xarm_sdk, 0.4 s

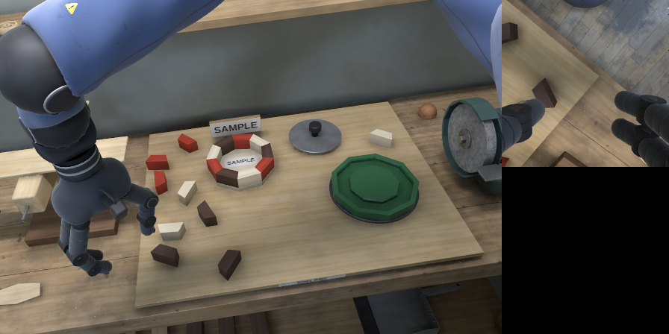R 534 288 185, 0 0 -100, -42 91 0, 68, tips 0 -52 177, 15 38 178, -15 38 178. Base. Camera 60 167 737, 70 -17 -69, -31 -95 -8
arm.set_servo_cartesian([533.8, 287.8, 185.3, -179.9, 0.1, -155.2])
arm.set_gripper_position(380)
arm.move_thumb(0.0, -52.3, 176.7)
arm.move_index(15.2, 38.3, 178.1)
arm.move_middle(-15.2, 38.3, 178.1)
base.move(0.0, 0.0, 0.0)

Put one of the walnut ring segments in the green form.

arm.set_servo_cartesian([554.8, 267.7, 155.4, -179.6, 0.4, -146.3])
arm.set_gripper_position(242)
arm.move_thumb(0.0, -33.2, 176.8)
arm.move_index(15.2, 31.1, 178.1)
arm.move_middle(-15.2, 31.1, 178.1)
base.move(-0.3, -0.1, 0.0)
